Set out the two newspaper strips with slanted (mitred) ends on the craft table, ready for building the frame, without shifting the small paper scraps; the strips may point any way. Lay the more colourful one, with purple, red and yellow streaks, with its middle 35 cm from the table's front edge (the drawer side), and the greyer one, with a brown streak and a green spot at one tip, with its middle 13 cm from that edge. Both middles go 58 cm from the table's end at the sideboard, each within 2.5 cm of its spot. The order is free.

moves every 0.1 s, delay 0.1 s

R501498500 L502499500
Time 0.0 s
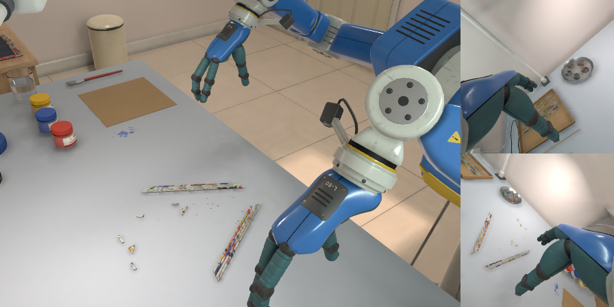C536 R498610464500600500422500438096t515488623i521606624m504606625e566605528 L522601332500600500578500562096t515512623i521394624m504394625e609579304

Rm500498500
Ri498500500m500481499
Ri496500500m500456485
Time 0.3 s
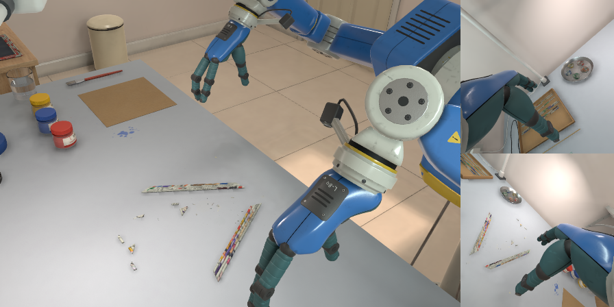C536 R498610464500600500422500438096t515488623i521606624m504602625e566605528 L522601332500600500578500562096t515512623i521394624m504394625e609579304

Ri495500500m501444462
Rm502457456
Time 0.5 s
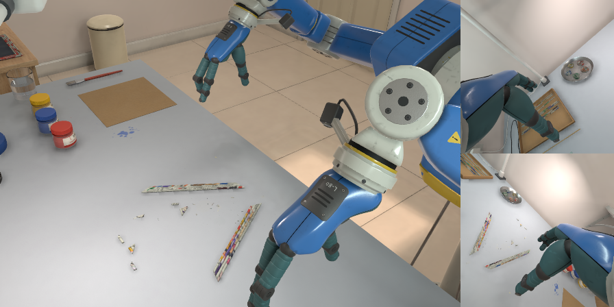C536 R498610464500600500422500438081t515488623i518606624m504563611e566605528 L522601332500600500578500562096t515512623i521394624m504394625e609579304

Ri498500500m502480467 L501498500
Rm501495486
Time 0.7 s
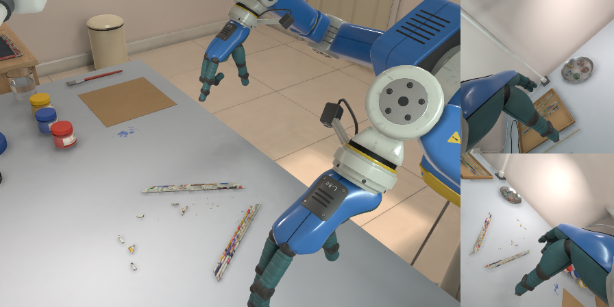C536 R498610464500600500422500438071t515488623i516604624m506544582e566605528 L522601332500600500578500562096t515512623i521394624m504394625e609579304

Rm501498493
Rt500501500i499499500m500500495
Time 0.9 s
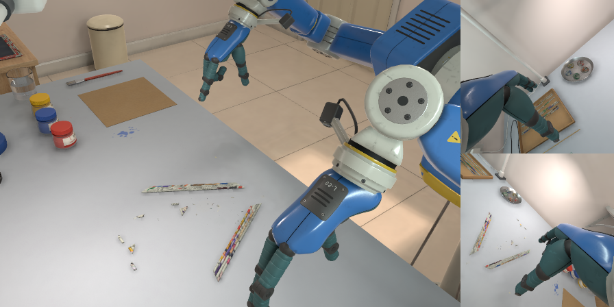C536 R498610464500600500422500438071t515488623i516605624m506543578e566605528 L521601332500600500578500562096t515512623i521394624m504394625e609579305

R500503499500499500500t500511501i499489501
R498509497500498501500t500514501
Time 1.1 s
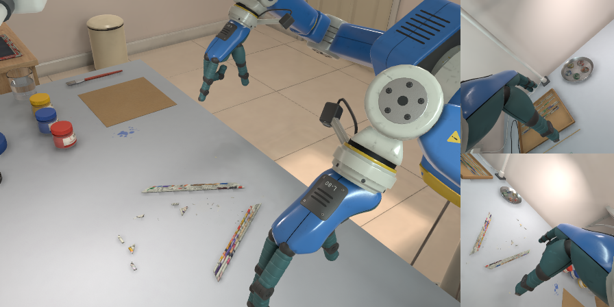C536 R498611464500600500422500438067t515491624i515602625m506543575e566606528 L521601332500600500578500562096t515512623i521394624m504394625e609579305

R494517495500493501500t500514499i500485496
R492523493500488500500t500512493i500487489
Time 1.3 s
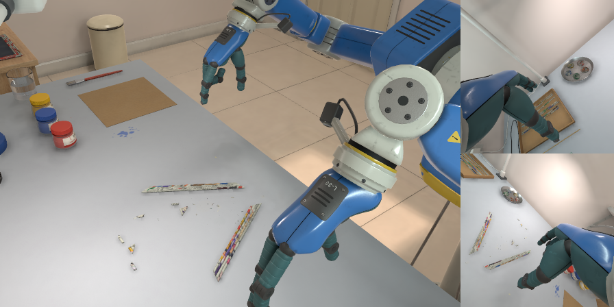C536 R496614463500600500424500434052t515501624i515592625m506543574e566607528 L522601332500600500578500562096t515512623i521394624m504394625e609579305

R490528492500483500500t500513486i501486483
R488531491500481500500t500511484i501489486
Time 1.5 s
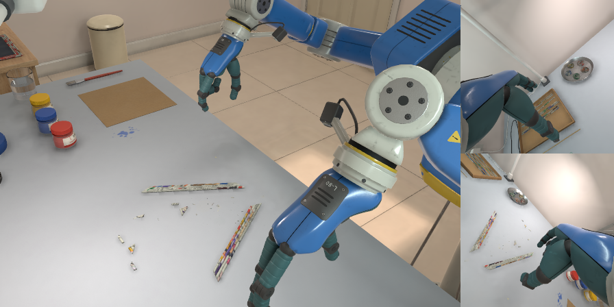C536 R494621461500600500433500426038t516509618i515582615m506543574e565608527 L521601332500600500578500562096t515512623i521394624m504394625e609579305

R488532491500481500500t501511488i501491492
R488531491500481501500t499502498i500499499
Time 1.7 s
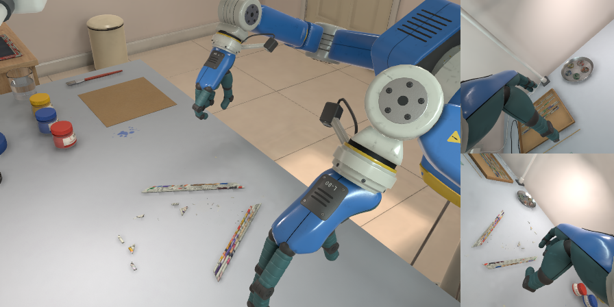C536 R491628459500600500444501417029t516516608i516576608m506543574e563610526 L521601332500600500578500562096t515512623i521394624m504394625e609579305

R489531491499480501500t500507498i501494498m500500498
R489531491499480500500t500503499i500499500m501500500
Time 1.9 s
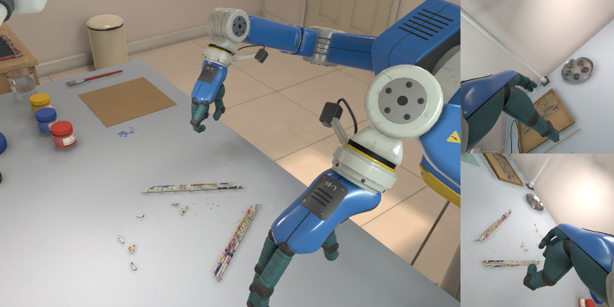C536 R488635457500600500456500410026t515518609i516575608m506543574e561612524 L521601332500600500578500562096t515512623i521394624m504394625e609579305

R489532492500480500500t501507496i501494498m500500499
R490532492500481501500t501501499i500500501m500500501
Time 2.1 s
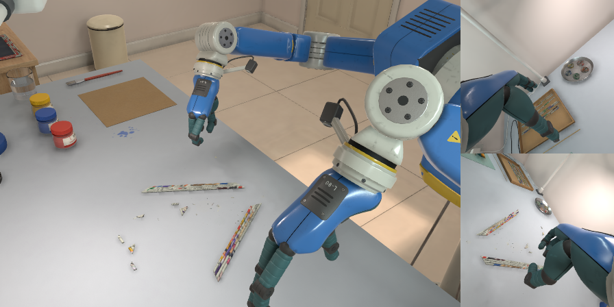C536 R486642456500600500470500405021t516522607i517572607m507543573e557613522 L521601332500600500578500562096t515512623i521394624m504394625e609579305

R491531493500482501500t501502499i501496499m500500499
R493531494500482501500t500497501i500502501m500500501
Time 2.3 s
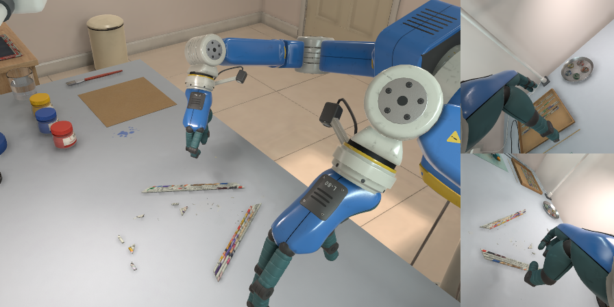C536 R484649454500600500483500401019t517523606i517571607m506543574e554616519 L521601332500600500578500562096t515512623i521394624m504394625e609579304

R495527495500484501500t500499501
R496524496500486500500
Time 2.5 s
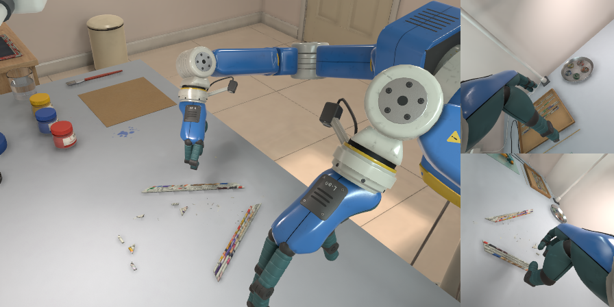C536 R482655453500600499495499400021t517522606i517571607m506543574e551618516 L521601332500600500578500562096t515512623i521394624m504394625e609579304

R497521498500489500500
R499519499500492500500
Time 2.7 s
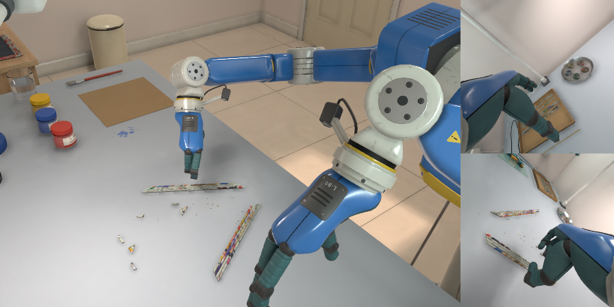C536 R481660452500600499504499400021t517522607i517572607m506543574e549620513 L521601332500600500578500562096t515512623i521394624m504394625e609579304

R501515499501495501500
R501510500
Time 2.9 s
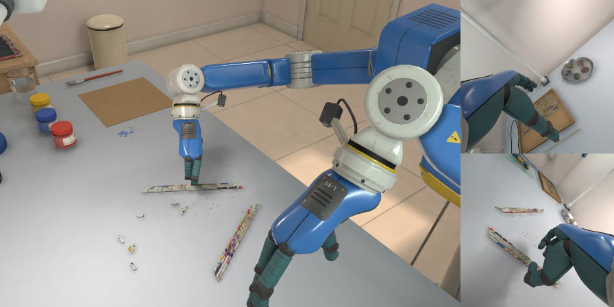C536 R481664452500600500508500400021t517522607i517572607m506543574e548621512 L521601332500600500578500562096t515512623i521394624m504394625e609579304

R501505500
hold
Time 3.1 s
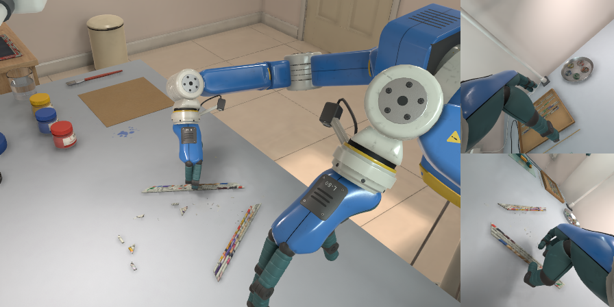C536 R481666452500600500509500400021t517522607i517572607m506543574e549622512 L521601332500600500578500562096t515512623i521394624m504394625e609579304

hold
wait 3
R502496500
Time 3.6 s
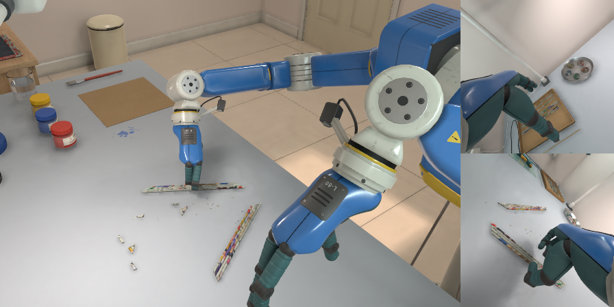C536 R481666452499600500508500400021t517522607i517572607m506543574e549622512 L521601332500600500578500562096t515512623i521394624m504394625e609579304

hold
R502497500
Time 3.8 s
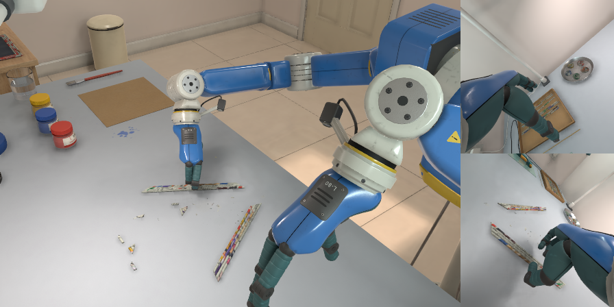C536 R481665452499600500508500400021t517522607i517572607m506543574e549622512 L521601332500600500578500562096t515512623i521394624m504394625e609579304

hold
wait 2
R501500500
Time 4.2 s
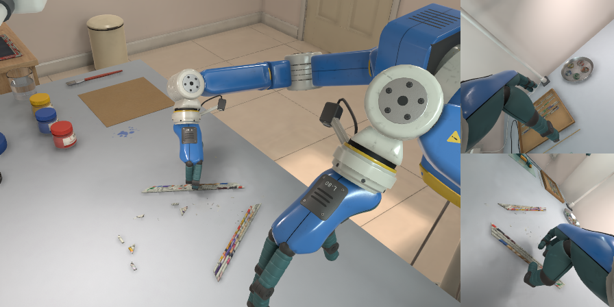C536 R481665452499600500508500400021t517522607i517572607m506543574e549622512 L521601332500600500578500562096t515512623i521394624m504394625e609579304

R500502500499500499500e498499499
R500503500
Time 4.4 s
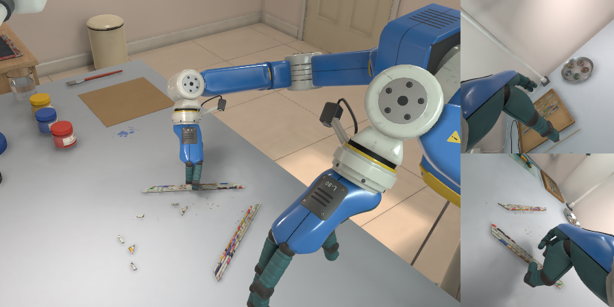C536 R481666452500600500508500400021t517522607i517572607m506543574e549622512 L521601332500600500578500562096t515512623i521394624m504394625e609579304

R499503501500500500500
R500503500
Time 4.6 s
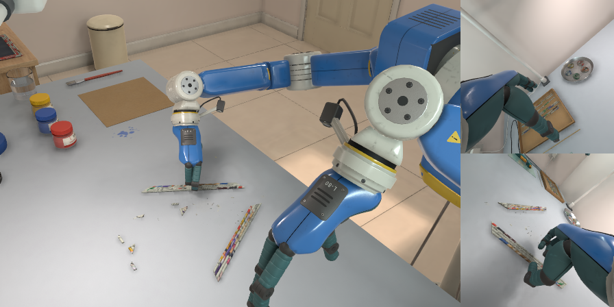C536 R481667453500600499508499400021t517522607i517572607m506543574e548622512 L521601332500600500578500562096t515512623i521394624m504394625e609579304

R501504500
R501504500
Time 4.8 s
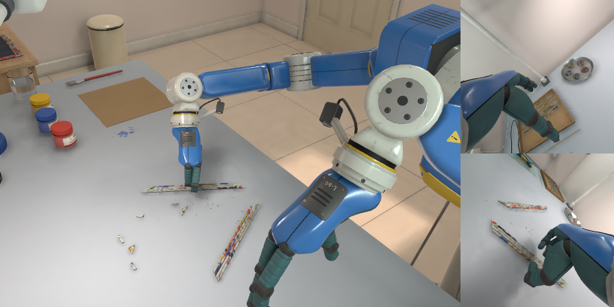C536 R481668452500600500508499400021t517522607i517572607m506543574e548622511 L521601332500600500578500562096t515512623i521394624m504394625e609579305

R501504500
R501504500
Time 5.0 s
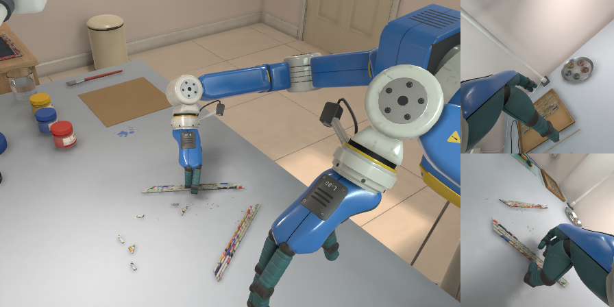C536 R481670453500600500508500400021t517522607i517572607m506543574e548623511 L521601332500600500578500562096t515512623i521394624m504394625e609579304

R501504500
R501504500
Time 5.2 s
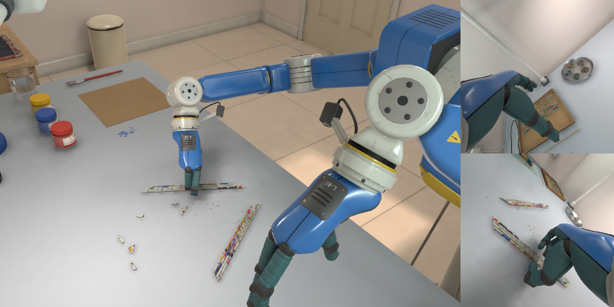C536 R480671453500600500508500400021t517522607i517572607m506543574e549623511 L521601332500600500578500562096t515512623i521394624m504394625e609579304

R501504500
R502504500
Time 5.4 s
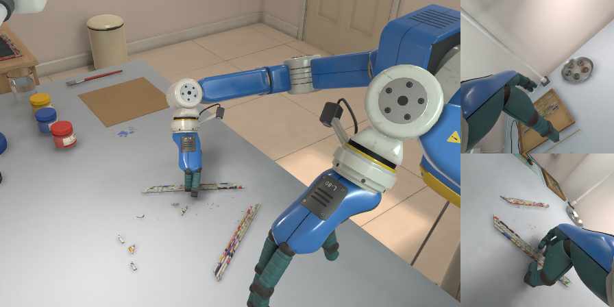C536 R480672453500600500508500400021t517522607i517572607m506543574e549624511 L521601332500600500578500562096t515512623i521394624m504394625e609579304

R501498500
Rt500499500
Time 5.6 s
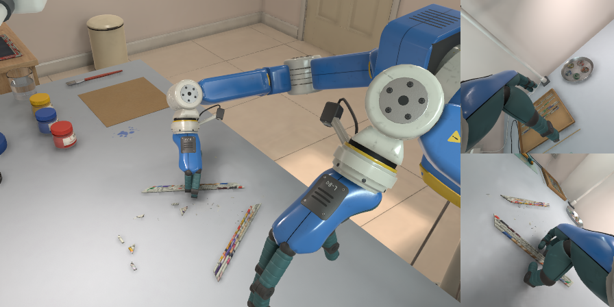C536 R481672453500600500508500400021t516522607i517572607m506543574e549624511 L522601332500600500578500562096t515512623i521394624m504394625e609579304

hold
hold
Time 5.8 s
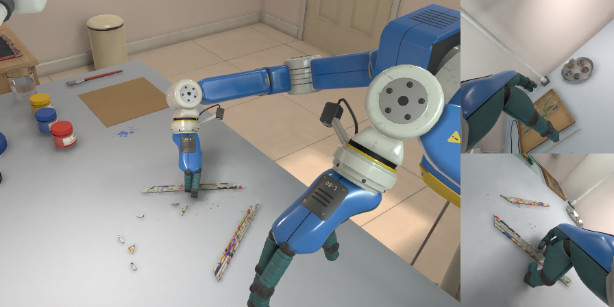C536 R480672453500600500508500400022t517521607i517572607m506543574e549624511 L521601332500600500578500562096t515512623i521394624m504394625e609579305

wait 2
Rt500502500i500499500
R502498499t500505500i500495501
hold
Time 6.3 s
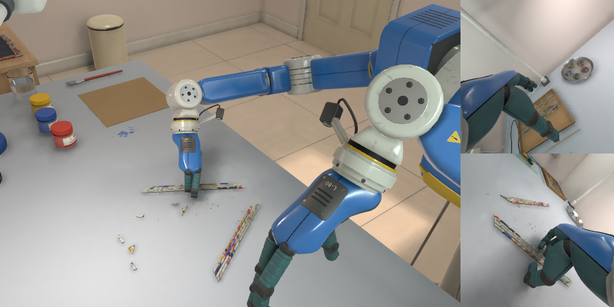C536 R480672453500600500508500400021t517522607i517572607m506543574e549624511 L521601332500600500578500562096t515512623i521394624m504394625e609579305

Ri500495500
Rt501502500i501495500
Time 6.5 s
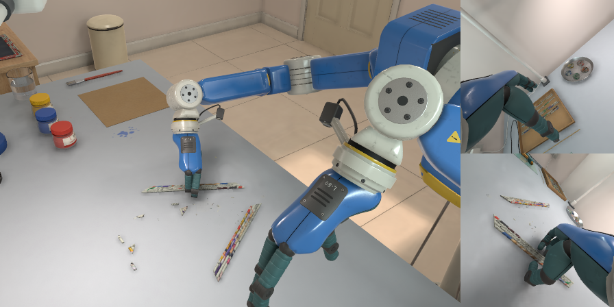C536 R481672452500600500508500400016t517525607i517568608m506543574e549624511 L521601332500600500578500562096t515512623i521394624m504394625e609579305

Rt501502500i501495500
Rt500497500i501495500
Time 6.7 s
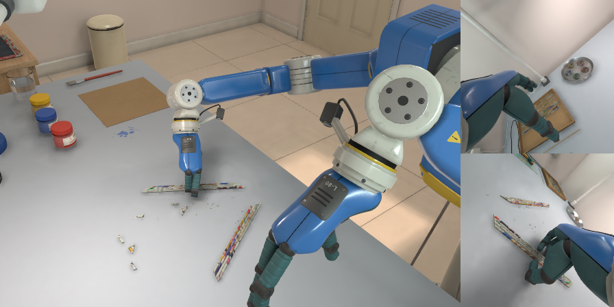C536 R481672452500600500508500400013t517526607i518566608m506543574e549624511 L521601332500600500578500562096t515512623i521394624m504394625e609579305

Ri500495500
Ri500495500
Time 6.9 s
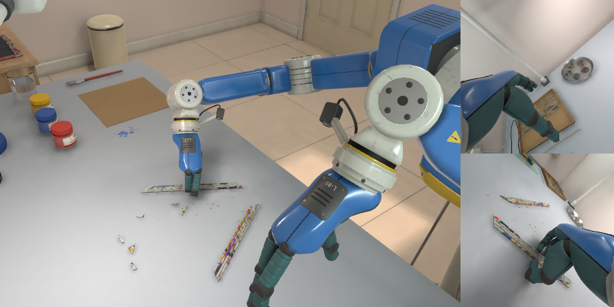C536 R481672453500600500508500400013t517525607i518563608m506543574e549624511 L521601332500600500578500562096t515512623i521394624m504394625e609579305

Ri501495500
Ri501495500
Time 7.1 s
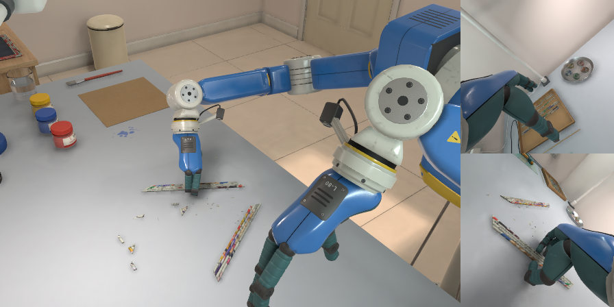C536 R481672453500600500508500400013t517523607i518560608m506543574e549624511 L521601332500600500578500562096t515512623i521394624m504394625e609579304

Ri501495500
Ri500495500
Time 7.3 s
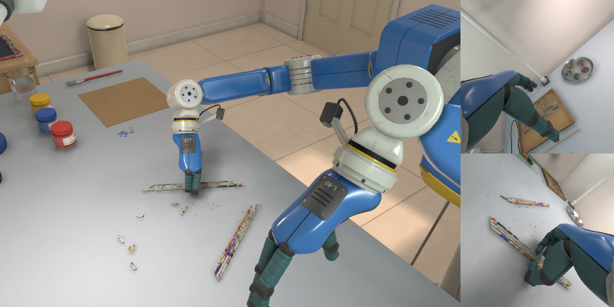C536 R481672453500600500508500400012t517523607i519557608m506543574e549624511 L521601332500600500578500562096t515512623i521394624m504394625e609579304

Ri500495500
Rt500503499i500499498m500500499
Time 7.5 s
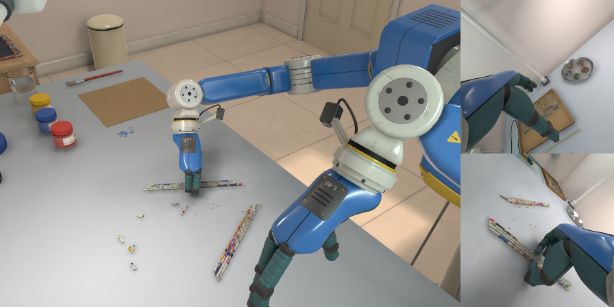C536 R481672452500600500508500400011t517523607i519555609m506543574e549624511 L521601332500600500578500562096t515512623i521394624m504394625e609579304

Rt500505498i500498497m500500497
Ri501498497
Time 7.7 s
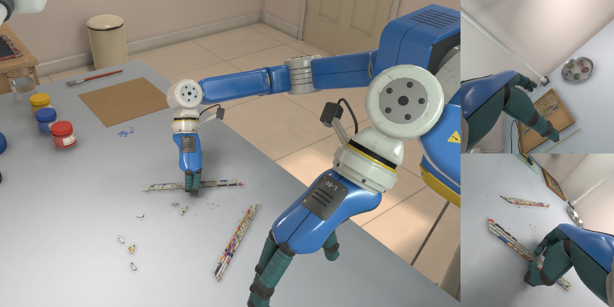C536 R481672452500600500508500400011t517523607i519555608m506543574e549624511 L522601332500600500578500562096t515512623i521394624m504394625e609579304

R501497500t500503499m500500497
R501493500m500500497
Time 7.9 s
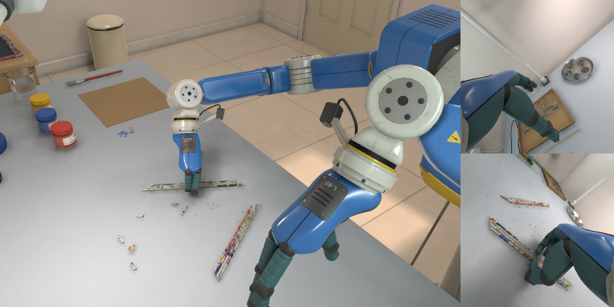C536 R481672453500600500508500400010t517525607i519557608m506544572e549624511 L521601332500600500578500562096t515512623i521394624m504394625e609579305

R501487500
R501483500m500500497
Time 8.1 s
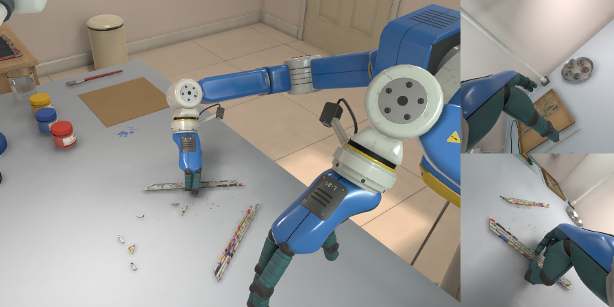C536 R480670453500600500508500400010t517525607i519557608m506544570e548623511 L521601332500600500578500562096t515512623i521394624m504394625e609579305

R501481500
R501482500m500500497
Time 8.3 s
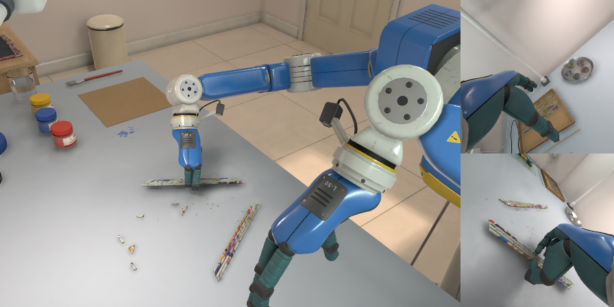C536 R480667453500600500508500400010t517525607i519557608m506544568e548622512 L521601332500600500578500562096t515512623i521394624m504394625e609579305

R502486500
hold
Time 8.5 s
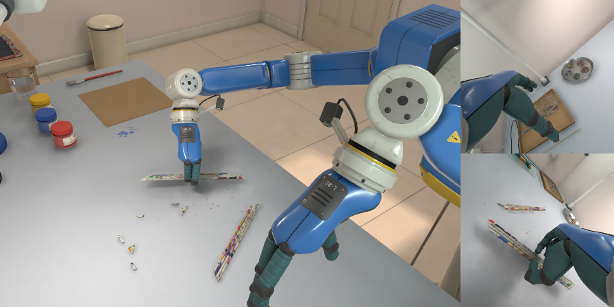C536 R480664453500600500508500400010t517525607i519557608m506544567e548620512 L521601332500600500578500562096t515512623i521394624m504394625e609579305

Rm500501498
hold
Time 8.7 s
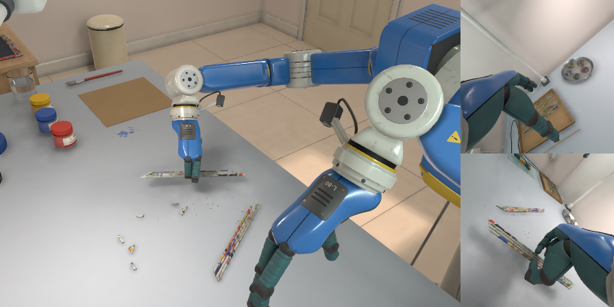C536 R481663453500600500508500400010t517525607i519557608m506544565e548620512 L521601332500600500578500562096t515512623i521394624m504394625e609579304

hold
R500497504
R499495510500501500500
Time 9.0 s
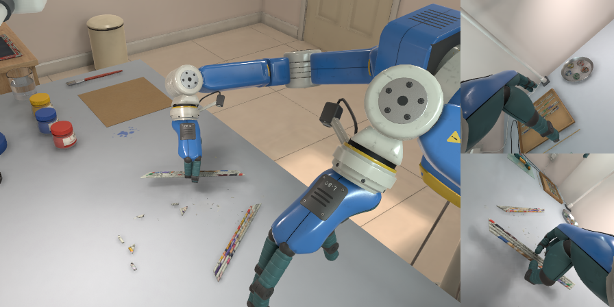C536 R481663453500600500508500400010t517525607i519557608m506545565e548620512 L521601332500600500578500562096t515512623i521394624m504394625e609579304

R498493522501505500500
R497492535501510500500
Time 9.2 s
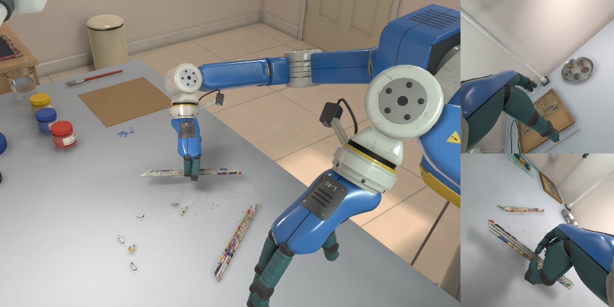C536 R480662456500600500507500400010t517525607i519557608m506545564e549619514 L521601332500600500578500562096t515512623i521394624m504394625e609579305

R496492545500514500500
R495494551500517500500
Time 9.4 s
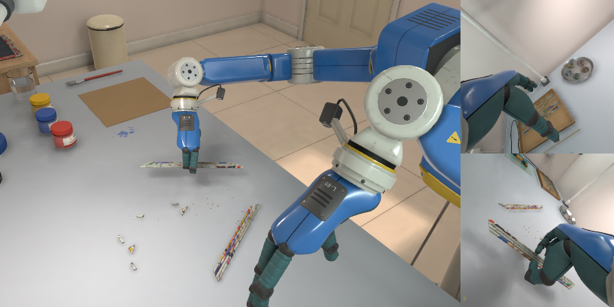C536 R479661464500600500498500400010t517525607i519557608m506545564e553618517 L521601332500600500578500562096t515512623i521394624m504394625e609579304

R494497552500517500500
R494499551500516500500
